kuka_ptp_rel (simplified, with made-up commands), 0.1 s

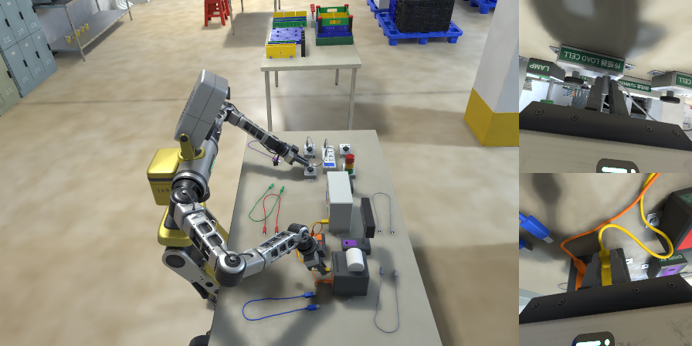R joints 72 53 -88 100 56 -65 55, 527 -248 46, 43 0 -90, -1 100 -1, 16. L joints 8 83 -38 109 -165 25 -110, 477 419 49, 81 0 -59, 0 100 0, 13. Torso joints 391. Base. Camera 443 -1187 1208, -10 79 -60, 99 8 -7

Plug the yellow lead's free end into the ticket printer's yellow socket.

R: PTP_REL {A1 0.05, A2 -0.57, A3 0.08, A4 -0.84, A5 0.19, A6 0.03, A7 -0.33}
R: GRIP(0.0)
L: PTP_REL {A1 0.07, A2 -0.03, A3 -0.05, A4 -0.14, A5 0.16, A6 -0.09, A7 -0.18}
L: GRIP(0.0)
